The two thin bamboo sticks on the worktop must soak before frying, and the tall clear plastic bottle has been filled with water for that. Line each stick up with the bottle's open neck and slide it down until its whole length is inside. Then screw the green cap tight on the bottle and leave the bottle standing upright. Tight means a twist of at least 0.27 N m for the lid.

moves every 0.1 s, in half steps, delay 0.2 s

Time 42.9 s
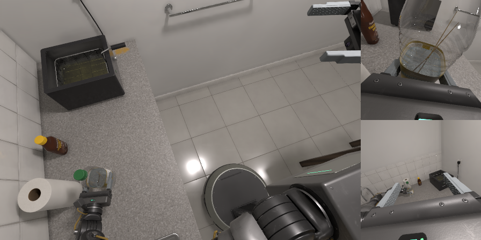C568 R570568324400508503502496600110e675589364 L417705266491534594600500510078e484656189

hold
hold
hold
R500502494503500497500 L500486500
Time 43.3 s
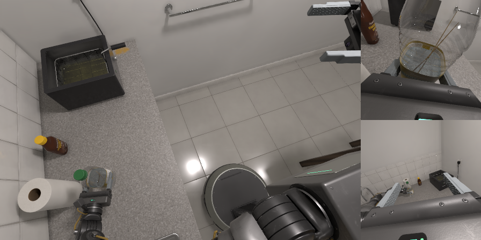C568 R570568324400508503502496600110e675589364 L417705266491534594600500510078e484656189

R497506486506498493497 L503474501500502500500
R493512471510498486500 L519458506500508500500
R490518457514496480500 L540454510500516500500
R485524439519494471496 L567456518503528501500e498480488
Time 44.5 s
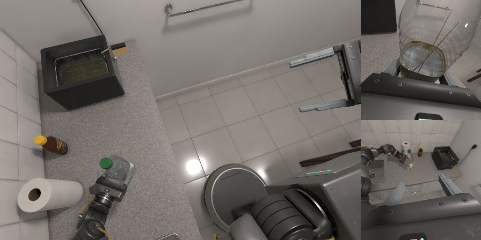C568 R563586299420561500473465590087e659556340 L449692275535535587593500463078e482646186

R524594502523470448495e469478465 L625488525500542500500e486452503
R532600518521468447500e470492477 L629492524500540500500e482448509
R540604527519466448495e463508488 L631492523500538500500e479450519
R543606541513466450500e465516498 L629492524500536500500e476450528
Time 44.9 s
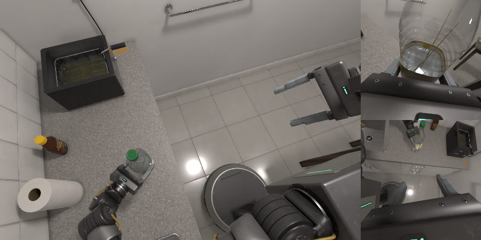C568 R566604297446584499444465575077e653552334 L472691281557535575579500439078e479638187

R544606549510468453496e474508493 L628496526500534500500e473450540
R545602558508470459500e478510498 L626500527500532500500e470452552
R546594560507472461500 L626502527500528500500e468458561
R542580555505476468500 L626502527501526497500
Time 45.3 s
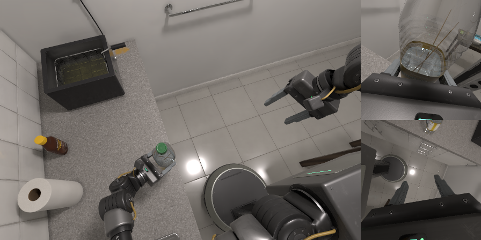C568 R573624305476597499420481558068e647555333 L496690286573535559563500422078e474629193

R536566544505480473497 L624504528501524497500
R527546531504486481500 L623506530500522500500e478490588
R516528520502492489500e491508499 L621508531500520500500e481508586
R508512510500496496500e494506500 L618508534500518500500e486524587
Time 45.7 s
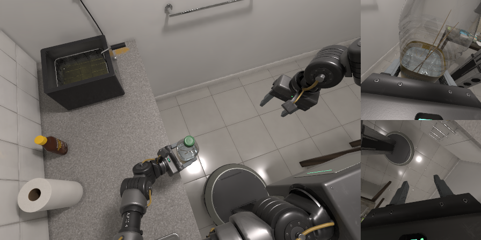C568 R581639315496600500410497544065e642559334 L520691292582534546549500413078e469624209

L622508535500518500500
L624508539500516500500
R503500501 L614508542500512500500
L613510545500510500500
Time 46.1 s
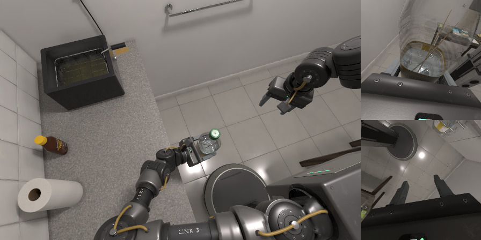C568 R582642317500600500409500541065e642559334 L542694299587534535537500407078e467629227

L614512547500510500500
L613512549500508500500e525538621
L611510550502506499500e535540621
L601510545500504500500e539536607
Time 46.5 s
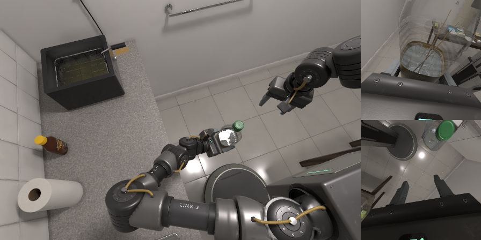C568 R582642317500600500409500541065e642559335 L564696307589534528530500405078e469636249

L586508540500504500500e538532588
L563504530e534524566
L540502521502502499500
L519500510
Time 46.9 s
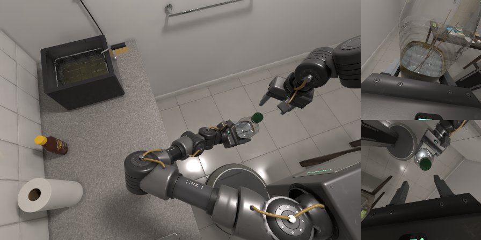C568 R582642317500600500409500541065e642559335 L583699316591534525527500404078e476642267

hold
hold
hold
hold
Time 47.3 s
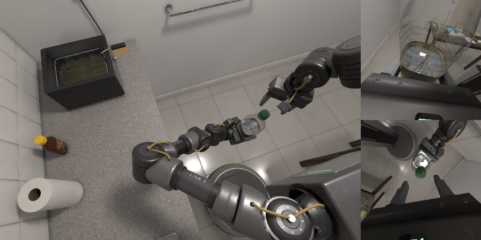C568 R582642317500600500409500541065e642559335 L586699318591534525526500404078e477643270

R502506499500500500497
R501518497
R501536497
R499550498500500500490
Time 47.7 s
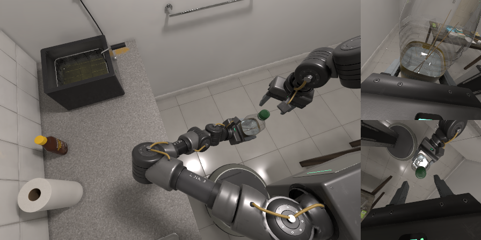C568 R582642317500600500409500541062e642560335 L586699318591534525526500404078e477643270

R499554498
R501550497
R502538499
R502528499
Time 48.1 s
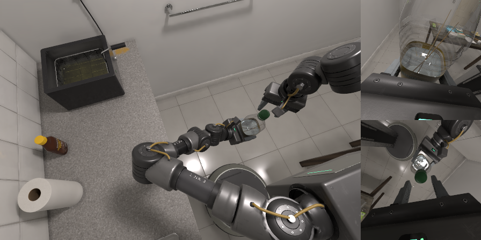C568 R582651317500600500409500541052e639566338 L586699318591534525526500404078e477643270

hold
R501504497500500500497
R501500497500500500497
hold
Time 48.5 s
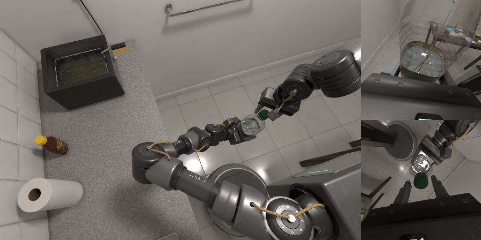C568 R582656317500600500409500541052e638568339 L586699318591534525526500404078e477643270

R502500499500500500460
R502500499500500500460
R502500499500500500464
hold
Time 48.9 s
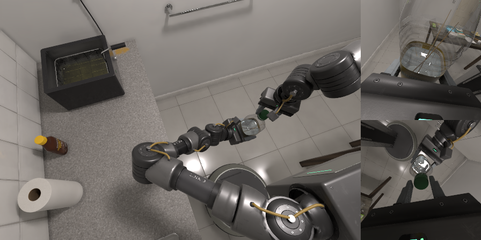C568 R582656317500600500409500542036e638568339 L586699318591534525526500404078e477643270

hold
hold
hold
R500498500500522500500
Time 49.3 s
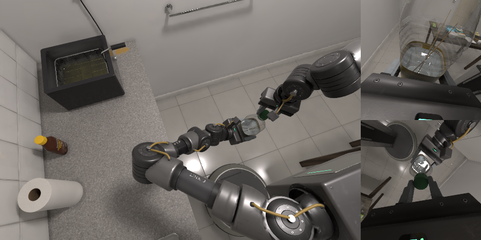C568 R582656317500600500409500542035e638568339 L586699318591534525526500404078e477643270

R500498500500550500500
R500500500500580500500
R502500499500600500500e497502499
R502500499500610500500e500494494
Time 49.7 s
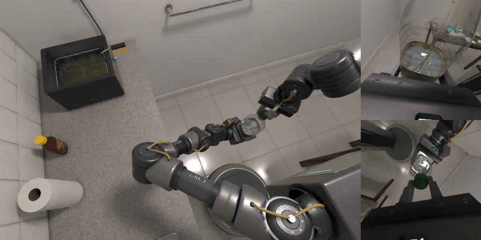C568 R582656317500600500419500559035e637570340 L586699318591534525526500404078e477643270

R501500497500614500500
R501500497500614500500e496504501
R502500499500614500500e499496496
R500500500500614500500
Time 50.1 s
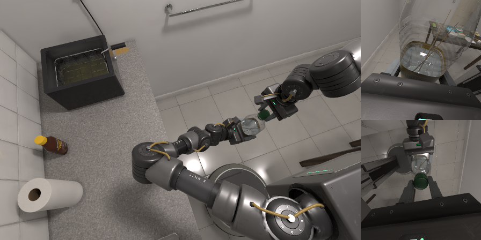C568 R582656316500600500479500598035e637570340 L586699318591534525526500404078e477643270

R502500499500616500500
R502498499500616500500e499498496
R502500499500614500500
R500500500500614500500e497500499
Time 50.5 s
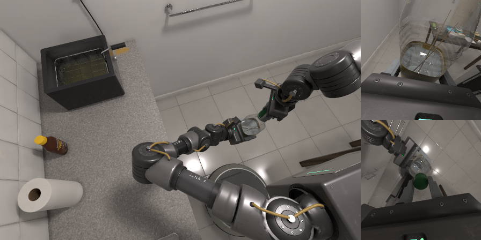C568 R582657316500600500552500586035e637570341 L586699318591534525526500404078e477643270

R500500500499614498500e497498497
R500500500499614498500e498492494
R502500499502614499500
R502498499502616499500e499506503
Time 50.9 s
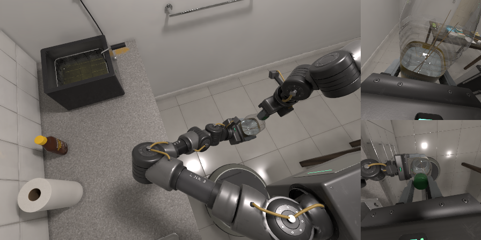C568 R582657317500600499596500527035e637569340 L586699318591534525526500404078e477643270

R502500499500616500500e499498496
R502500499500616500500
R502498499500614500500e497500499
R502500499500614500500e500494494
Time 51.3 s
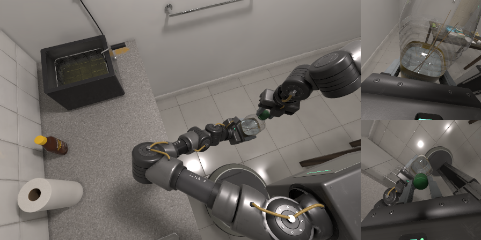C568 R582657317500600500588500453035e637570340 L586699318591534525526500404078e477643270

R502500499499612498500
R502498499499602498500
R502498499500588500500
R500500500500572500500e497506503
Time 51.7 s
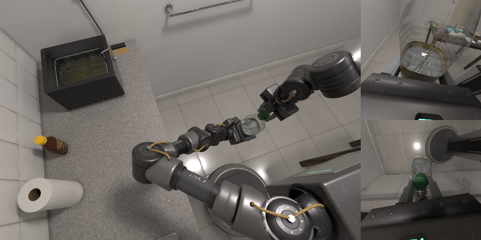C568 R582657316500600500534500406035e637570341 L586699318591534525526500404077e477643270

R502500499500554500500e499494496
R502498499500534500500
hold
hold
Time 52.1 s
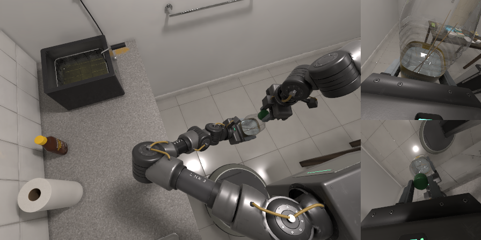C568 R582657317500600500492500400035e637571341 L586699318591534523525500403077e478643270

hold
hold
R500498500499520498500
R500498500499532498500
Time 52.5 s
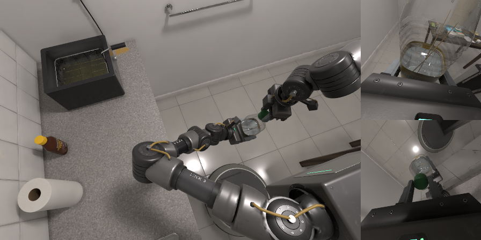C568 R582657317499600500489500401035e637571341 L586699318591534524525500403077e478643270

R502500499500528500500
hold
R502498499502508499500 L500496500500494500500
hold
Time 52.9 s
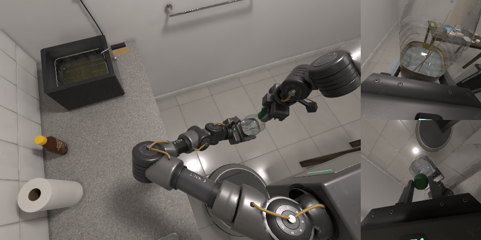C568 R582657317500600499476499403036e637571342 L586699318591534523524500403078e478643270

L500496500500492500500
hold
R500500500
hold
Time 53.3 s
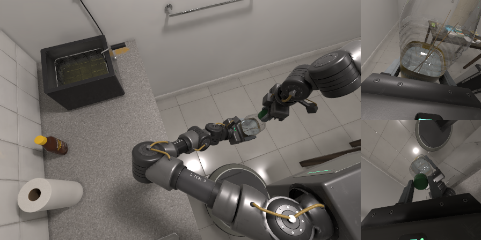C568 R582657316500600500475500403036e637571341 L586699318591534524526500403077e477643270

R500500500501504502522
hold
hold
hold
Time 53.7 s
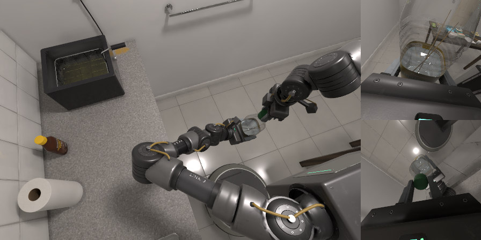C568 R582657317500600500475500403044e637571341 L586699318590534525527500404077e477643269

hold
R502500499 L500498500500502500500
R502496499
R502488499 L500496500502502499500
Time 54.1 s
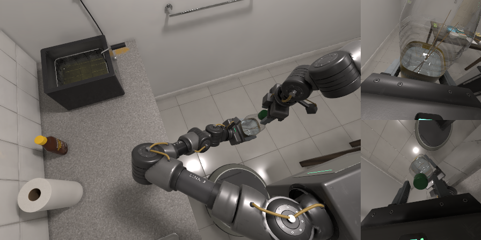C568 R582657316500600500474500404058e637571341 L586699318590534526528500404077e477643269

R502472499500500500507 L501496497
R504454499e516460479
R522450507500500500510e533454485 L495498498
R550462519e558464506 L482498498
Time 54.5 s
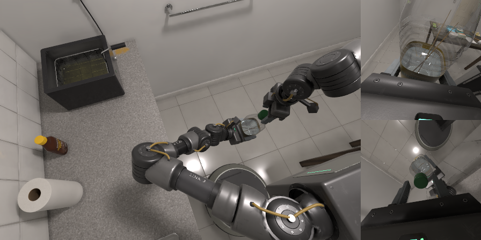C568 R582654317500600500474500404060e638568340 L586699318590534526527501404077e477643269

R573482528e570484527 L461496500500496500500
R573492530 L438496500500494500500
R559494525 L413496501500490500500
R537496514 L390496499500488500500
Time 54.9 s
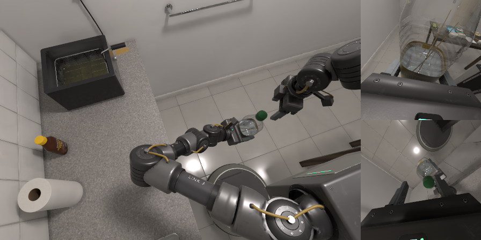C568 R591647320499600500474500404068e650563343 L581699318590534527528500404077e475641264

R519498506499500498503 L377496497500486500500
L374496494500486500500e476468419
L378496495499488498500e481470428
L377496497500488500500e485470433
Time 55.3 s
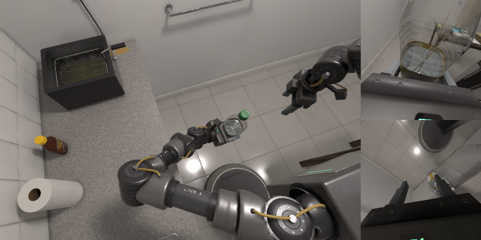C568 R598647323500600500474500404071e656563345 L561699317588534534536500407078e469636249

L379498497500488500500
R504498499 L376498494502488499500
L377498491502488499500
L376500489500488500500
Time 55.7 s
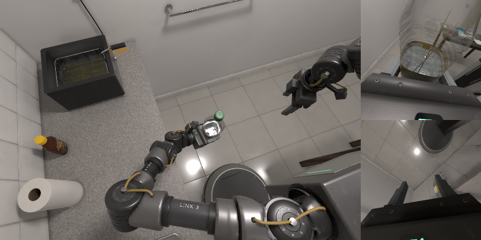C568 R598647324500600499474499404071e656563345 L537699316585534540543499410078e467631236

L378500489500488500500
L378500489500488500500
L379500486501488502500
L378502484501486502500
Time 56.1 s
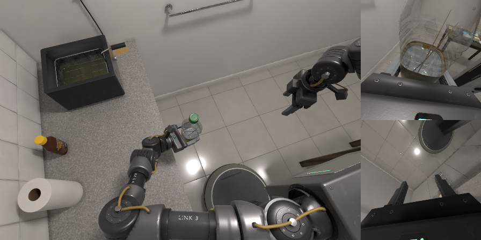C568 R598647323500600500474500404071e656563345 L513699314582534547550499413077e467630228

L379502480500484500500
L379502475502482499500
L381500473500482500500
R502500499 L382500470501478502500
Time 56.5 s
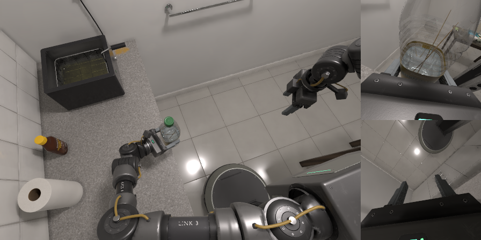C568 R598647323500600500474500404071e656563345 L490699310577534554558499418077e467630224

L383500467500476500500
L384500460500472500500
L384500454500468500500
L387500451501464502500
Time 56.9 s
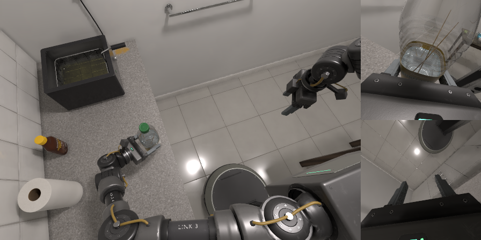C568 R598647323500600500474500404071e656563345 L467700304568534565569500427077e468634220

L394498446500462500500
L401496443500460500500
L412496443502460499500
L423496444502460499500
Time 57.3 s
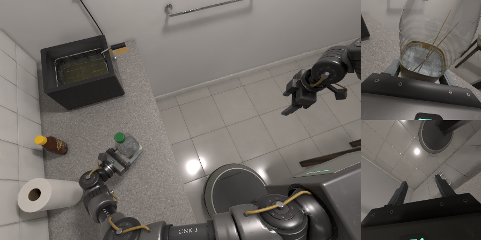C568 R598647323500600500474500404071e656563345 L446700294552535578584500445077e470639214

L433494442500458500500
L441492441500456500500
L446490441500456500500
L449492440502458499500
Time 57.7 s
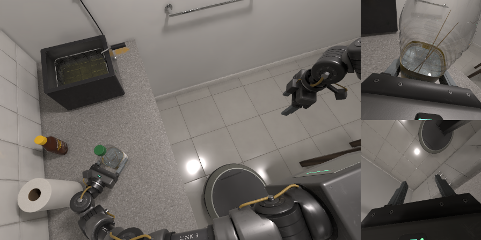C568 R598647323500600500474500404071e656563345 L431700283529535589595500469077e472641206

L450492442501460502500
L453494445501462502500
L463502454500470500500
L477520468502480499500
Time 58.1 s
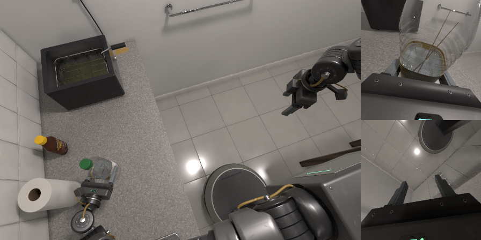C568 R598647323500600500474500404071e656563345 L421699272503534594600500496077e472637201

L490530485500488500500
L496530495
L500518500500498500500
hold
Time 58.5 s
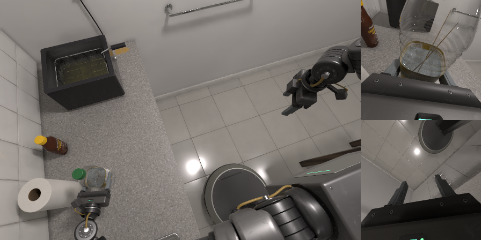C568 R598647323500600500474500404071e656563345 L417704266491534594600500509077e474641200

hold
hold
hold
hold
